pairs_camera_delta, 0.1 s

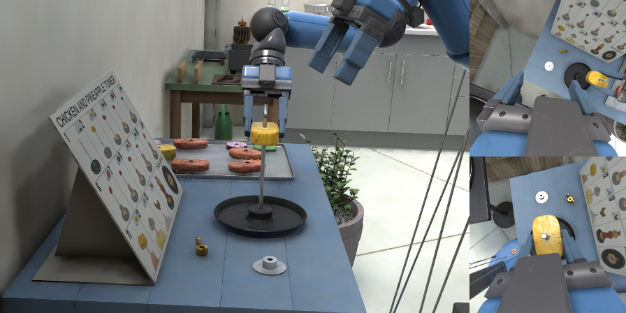R 57 -52 1145, -5 95 -32, -100 -5 2, 53. L 145 -132 903, -48 86 15, -24 -30 92, 94. Base. Camera 474, 3 -95 -30

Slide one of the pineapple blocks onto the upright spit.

R: position x=-1 y=+41 z=+13 rotation rx=+0.0 ry=+0.0 rz=+0.1 grip=-2 | L: position x=+0 y=+0 z=+0 | base forward=+0 left=+0 turn_left=+0.0
